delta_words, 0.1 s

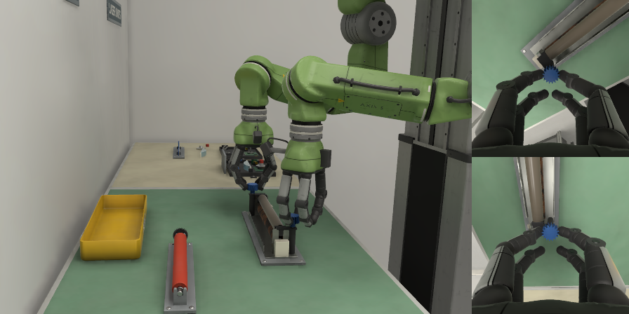R 45 293 1182, 0 100 0, -99 0 -10, 21, tips 19 -18 147, 18 19 147, -18 18 146, -18 -17 147. L 131 293 917, 0 100 0, 54 0 84, 20, tips 19 19 146, 18 -17 147, -18 -10 145, -18 10 144. Base. Camera 377, 0 19 98, 100 -2 0

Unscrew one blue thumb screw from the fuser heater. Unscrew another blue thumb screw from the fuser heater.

R right 3 cw 10 close 15t500502499i500498499m500498500r500502499 L left 2 near 2 cw 10 close 18t500473486i500537477m500532479r500469480 B500500500
